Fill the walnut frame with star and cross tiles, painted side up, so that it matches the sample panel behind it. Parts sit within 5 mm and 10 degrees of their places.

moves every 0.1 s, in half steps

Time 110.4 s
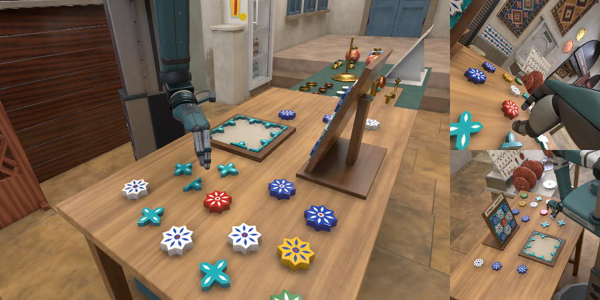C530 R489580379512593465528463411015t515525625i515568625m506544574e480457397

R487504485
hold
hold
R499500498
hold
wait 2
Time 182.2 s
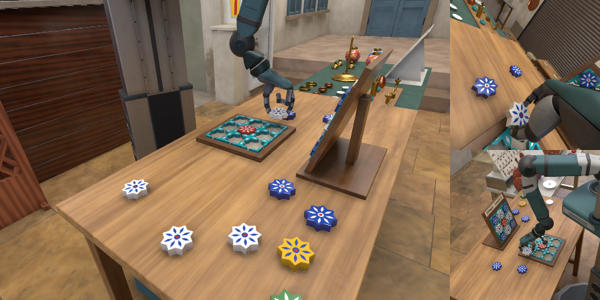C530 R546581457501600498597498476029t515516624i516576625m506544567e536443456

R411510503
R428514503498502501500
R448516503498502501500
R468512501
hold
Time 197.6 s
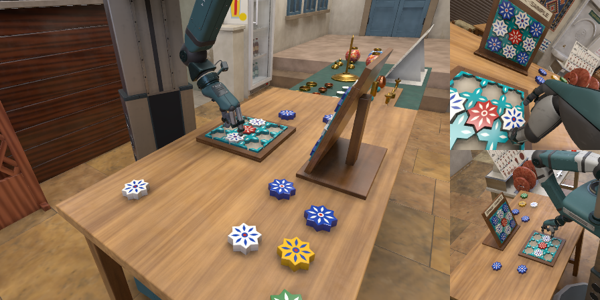C530 R508583431517598508551498414037t515511625i515582625m506544574e512456416

R452480458497518507500
R439492443497522507500
R429498435496526508500
R422500430497526510500
R419500428495526511500
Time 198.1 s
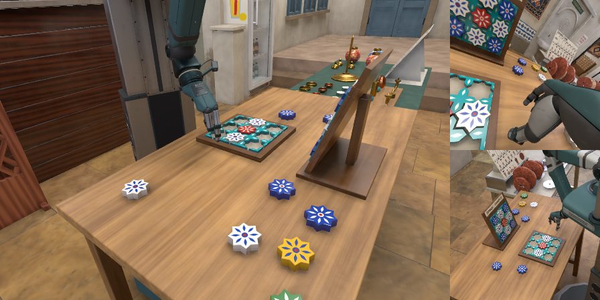C530 R494580418513599503534498406037t515511625i515582625m506544574e493451402

R416500428495524511500
R416500428498522511500
R419498428498520511500
R419500428498518511500
R419500428498516511500
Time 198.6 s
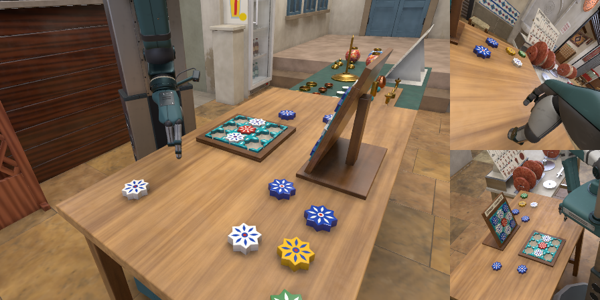C530 R470580397502600499512498401037t515511625i515582625m506544574e467445394

R416500428498514511500
R421498431500512510500
R430498440500510510500
R443498452499506508500
R458498466499504506500
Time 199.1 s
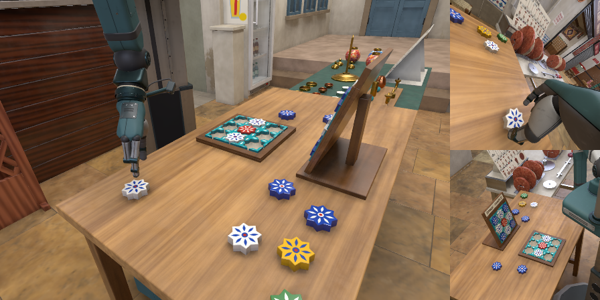C530 R452580380494600498503498400037t515511625i515582625m506544574e449441393

R473498480
R487500492
hold
R500500500500500500500
hold
hold
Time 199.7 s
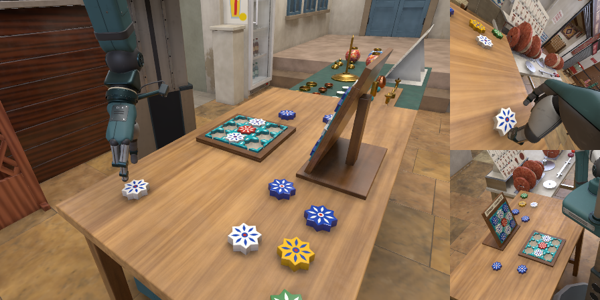C530 R448579377493600498502498400037t515511625i515582625m506544574e447440393

hold
hold
R500516500
R503532500
R503540500
R503542500
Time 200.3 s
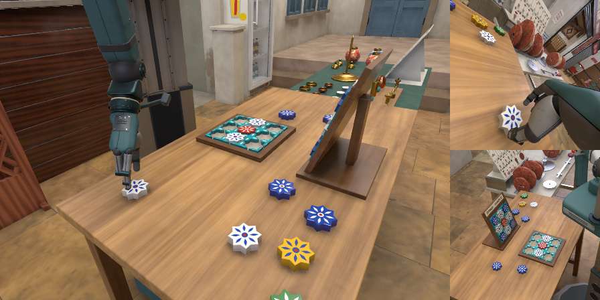C530 R449586377493600498502498400037t515511625i515582625m506544574e447445393

R501538502
R500530500
R500518500
R500510500
hold
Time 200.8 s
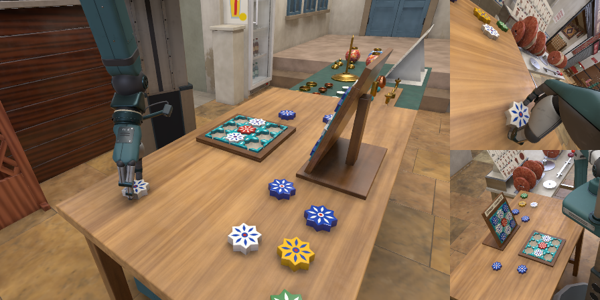C530 R449592377493600498502498400037t515511625i515582625m506544574e447452393

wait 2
R500500500t500504500i500495500
hold
Rt500504500i500495500
Rt500504500i500495500
Ri500499500
Rt500500499i500499500
Rt500504499i500495499m500500499
Rm500500497
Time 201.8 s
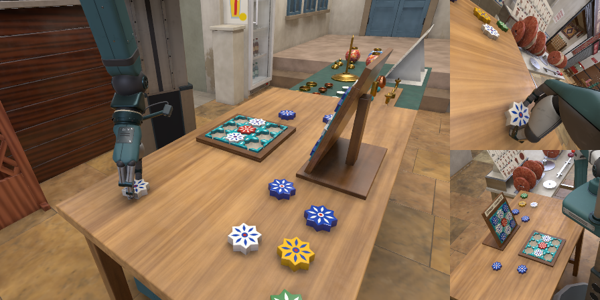C530 R449592377493600498502498400030t516515624i515576625m506544573e447453393

R500500500499492506500t500506500i501494500
R503500500499478516500m500500497
R506500501498468524500m500500497
R505502504496466525500m500500497
R504494502497474520500m500500497
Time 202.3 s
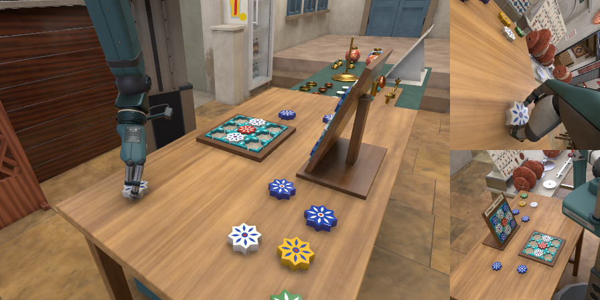C530 R449592377477597493524498403029t516516625i516576626m506544568e449453393

R501480502
R505468506
R513460518500498500500
R527460535500494500500
R540466552500490497500
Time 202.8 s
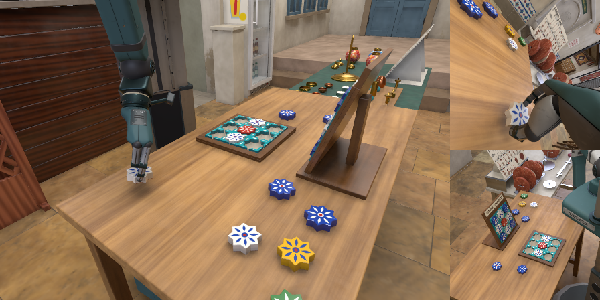C530 R453583382476597491530498405029t516516625i516576626m506544567e452446393

R552478569500488497500
R560492583502484496500
R564500589502480496500
R566500588502478496500
R567500590502474496500
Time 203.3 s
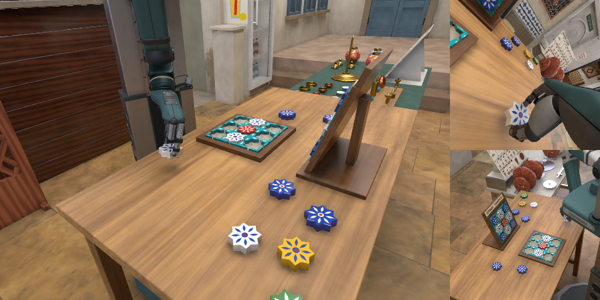C530 R469581404481597488546499411029t516516625i516576626m506544567e468450394

R567500590502472496500
R568500591502468496500
R568500591502464496500
R567500590502460496500
R567502590503458498500
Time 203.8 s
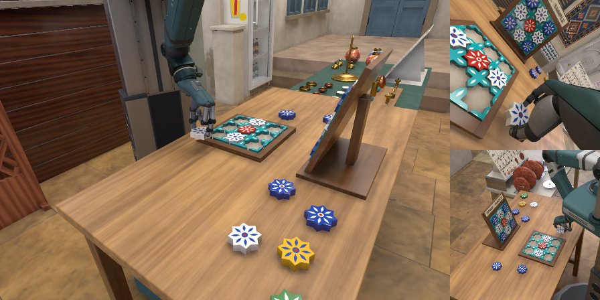C530 R486581428488598485572498431029t516516625i516576626m506544567e495459404

R568502591505454496500
R568500591505452496500
R565502586503452498500
R557510579503456498500
R547514565503464498500
